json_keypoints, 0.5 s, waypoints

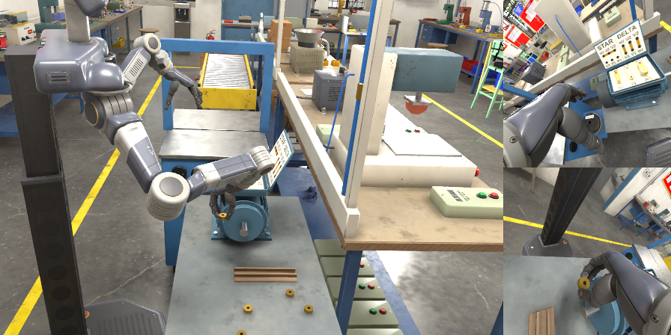R 387 -269 935, 0 -1 -100, -58 82 -1, 18, tips 16 28 124, 24 63 125, 7 60 125, -10 42 56, -22 42 51. L 351 88 1182, 0 0 -100, -100 0 0, 96, tips 15 12 123, 21 -106 124, 4 -106 125, -13 -107 122, -28 -104 102. Base. Camera 10 -1350 1631, 36 83 -42, 93 -37 5
{"right": {"points": [386.6, -267.4, 1054.8, 398.1, -284.3, 935.0, 376.0, -253.0, 934.6], "thumb": [15.6, 28.4, 124.1], "index": [24.3, 63.0, 125.1], "middle": [6.6, 60.5, 125.5], "ring": [-10.4, 42.4, 56.3], "little": [-21.8, 41.7, 51.3]}, "left": {"points": [351.4, 87.5, 1301.6, 293.2, 87.8, 1181.8, 409.2, 87.8, 1181.5], "thumb": [15.0, 12.0, 123.1], "index": [21.1, -105.6, 124.2], "middle": [4.0, -106.2, 125.3], "ring": [-12.6, -106.9, 121.5], "little": [-28.2, -104.4, 102.2]}, "base": [0.0, 0.0, 0.000]}

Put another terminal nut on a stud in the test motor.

{"right": {"points": [485.9, -184.2, 1163.8, 494.5, -192.7, 1043.9, 477.9, -176.1, 1043.8], "thumb": [16.6, 41.2, 120.5], "index": [23.2, 57.3, 123.3], "middle": [6.2, 53.7, 122.7], "ring": [-10.6, 42.3, 56.2], "little": [-21.3, 41.5, 51.5]}, "left": {"points": [351.5, 87.8, 1301.8, 293.4, 87.9, 1181.9, 409.4, 87.9, 1181.8]}}
